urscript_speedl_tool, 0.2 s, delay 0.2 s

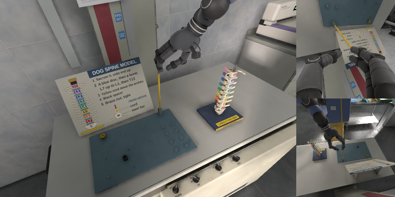R 44 314 543, -52 83 23, -83 -41 -38, 22, tips 0 -22 175, 15 22 177, -15 22 177. Base. Camera 616, -6 67 74, 100 9 0

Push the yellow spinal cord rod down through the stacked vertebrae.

speedl(in_tool([0.008, 0.011, 0.063, 0.00, 0.00, 0.00]), a=5)
rq_move(212)
set_thumb([0.000, 0.000, 0.000])
set_index([0.000, 0.000, 0.000])
set_middle([0.000, 0.000, 0.000])
set_base([0.000, 0.000, 0.00])
